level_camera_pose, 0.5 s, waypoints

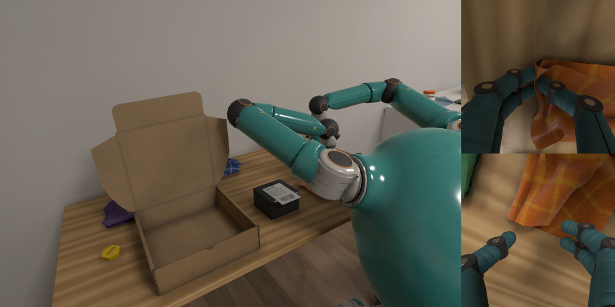R 315 482 981, 2 100 2, -54 3 -84, 54, tips 0 -36 145, 12 35 147, -12 35 147. L 306 532 830, 2 100 -6, -46 7 89, 0, tips 0 7 145, 12 -9 147, -12 -8 147. Base. Camera 1362, -3 39 92, 100 9 0
R579620495502600502446503416054t500500500i500500500m500500500 L577633457502600494454507589000t500500500i500500500m500500500 B500500500

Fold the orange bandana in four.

R578623493505600503421506440054i500501500 L577633457502600494454506589000t500473484i500522488m500522489
